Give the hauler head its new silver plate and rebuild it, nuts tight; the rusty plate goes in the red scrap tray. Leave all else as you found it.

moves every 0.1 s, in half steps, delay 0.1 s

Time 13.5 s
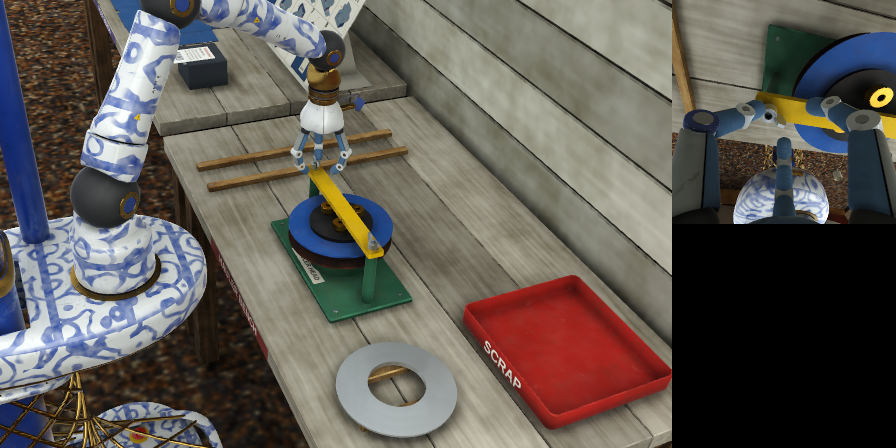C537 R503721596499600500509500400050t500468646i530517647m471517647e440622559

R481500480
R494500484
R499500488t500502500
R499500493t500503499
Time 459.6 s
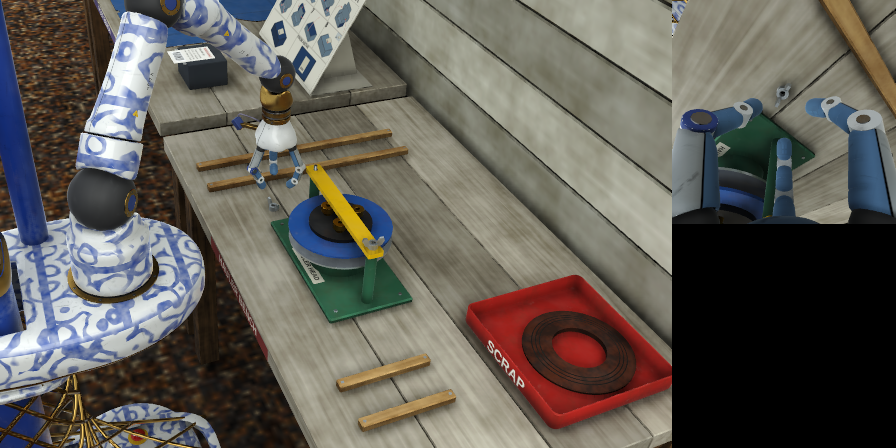C537 R481743612499600499577501563052t500466646i529517646m470517646e431629572

hold
R496536498500502500500
R493570497500506500500
R495574498
R496556498
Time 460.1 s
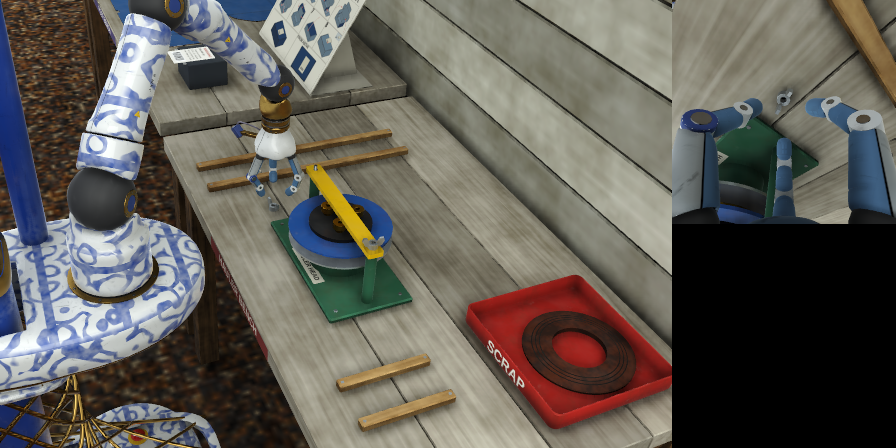C537 R480750611499600499579501562052t500466646i529517646m470517646e433632575

R498540499
R500530500
R500518500
hold
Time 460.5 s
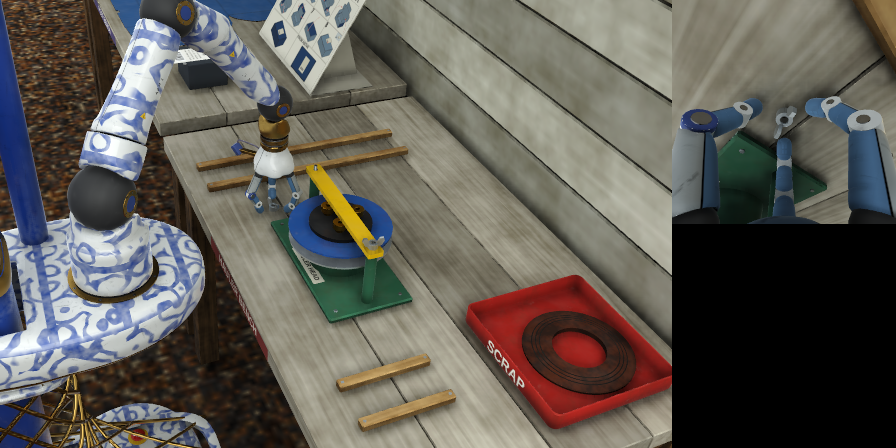C537 R480760611499600499579501561052t500466646i529517646m470517646e436637579

hold
Rt500505500i497498500m503498500
hold
R500502500500500500500
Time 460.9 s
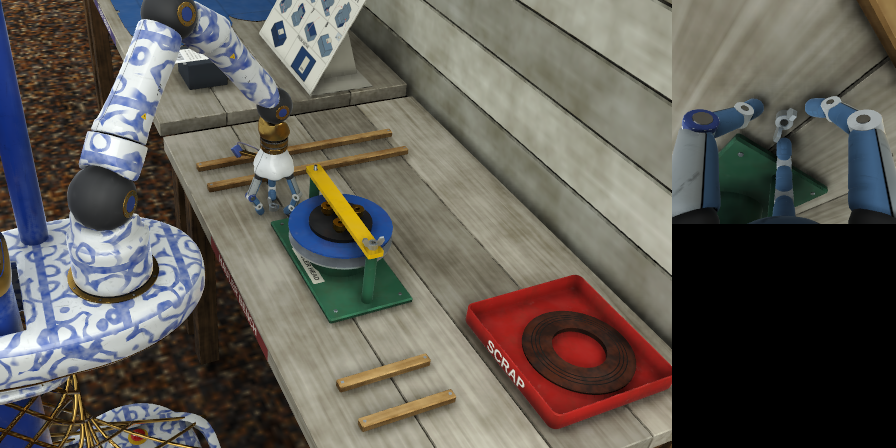C537 R480760611499600499579501561049t500469646i528516646m471517646e436637579

Rt500505500i497498500m503498500
Rm503498500
Rt500505500i497498500m503498500
Rt500505500i497498501m503498501
Rt500505500i497498501m503498501
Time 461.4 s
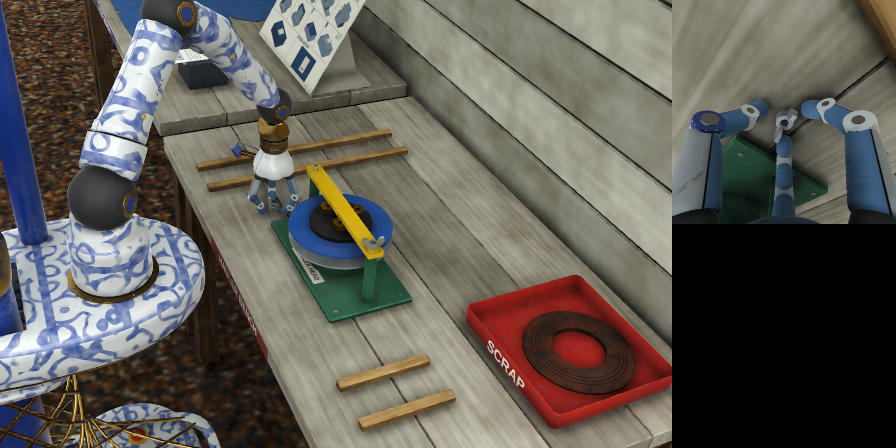C537 R479760611499600499579501561039t500474647i524514646m475514646e436637579

Rt500505500i497498500m504498500
Rt500505500i495498500m505498500
Rt500505500m505498500
Rt500505500i496498500m505498500
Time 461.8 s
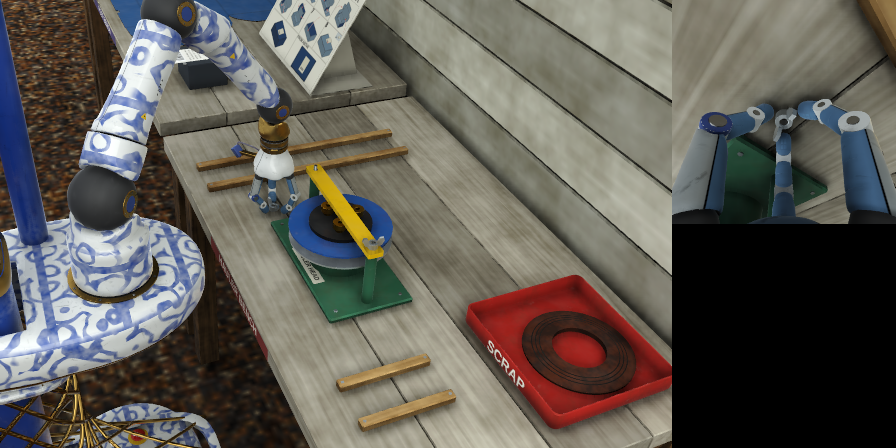C537 R480760611500600499579501561031t500480647i522512646m478513647e436637579

Rt500505500i496498500m505497500
Rt500505500i496498500
Rt500505500i496498500m504497500
Rt500503499i497498499m503498499
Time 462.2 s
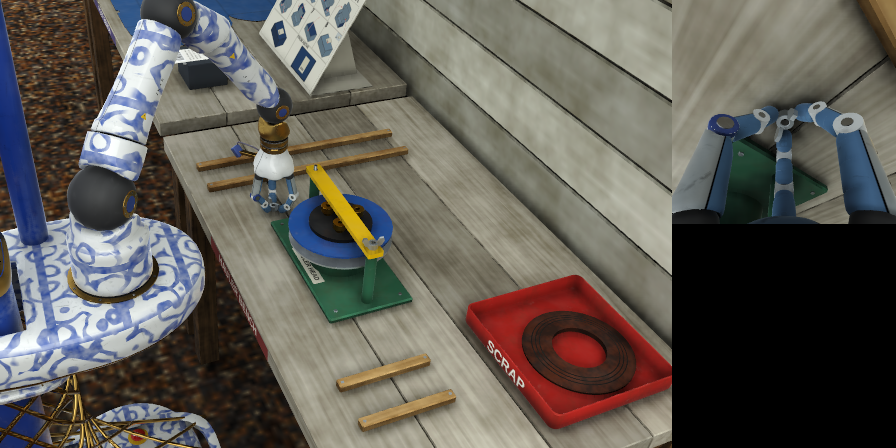C537 R480760611500600499579501561022t500485647i518510647m482511647e436637579

Rt500507496i492494495m509494495
Rt500512493i487491492m514491491
Rt500513493i487491492m514491492
Ri489491494m510491495
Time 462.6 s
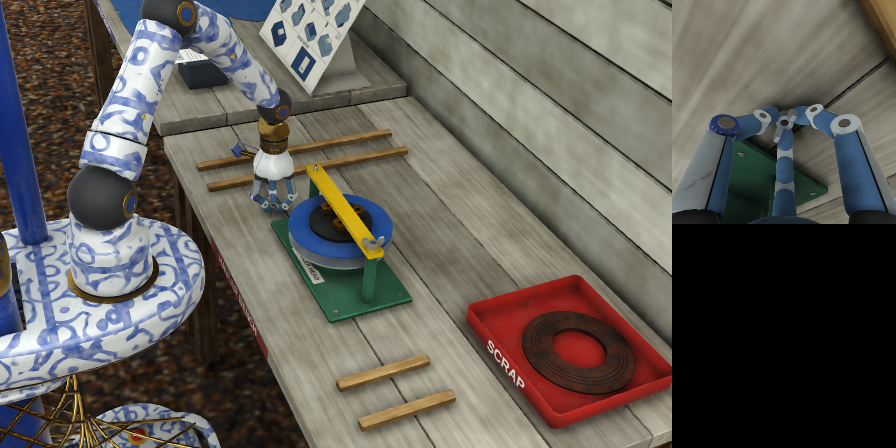C537 R479760611499600499579501561014t500486646i513509645m488509644e436637579

Rm509491495
Ri490490494
hold
R500494500
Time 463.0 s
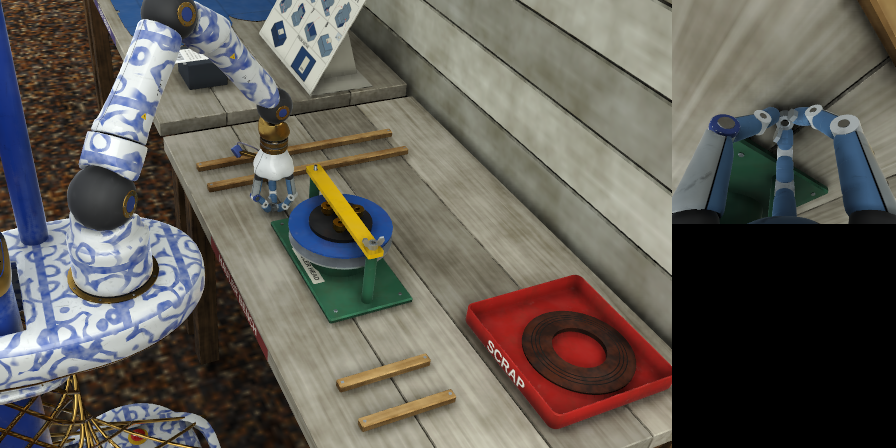C537 R479760611499600499579501561014t500486646i513509645m488509645e436637579

R502482501
R500462500t500513493i491489493m508491494
R500444500
R500430500
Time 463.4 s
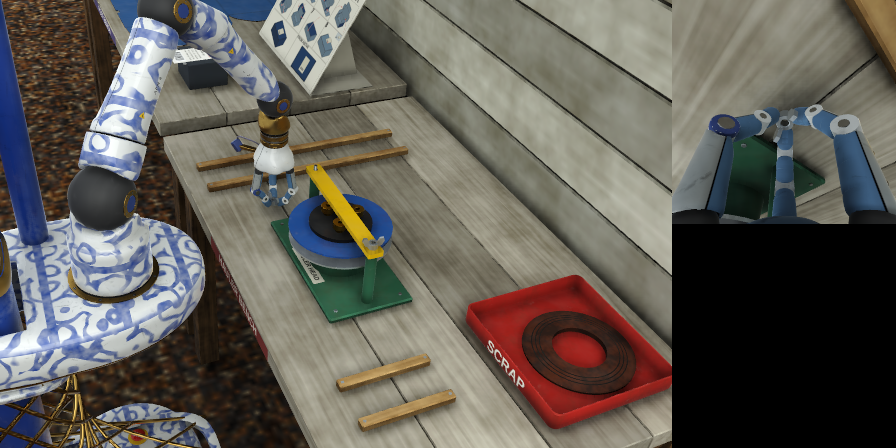C537 R479755611499600499579501561014t500486646i513509645m488508645e435635577

R500420500
R500414500i492489494m507491495
R500412500e475470467
R500414500
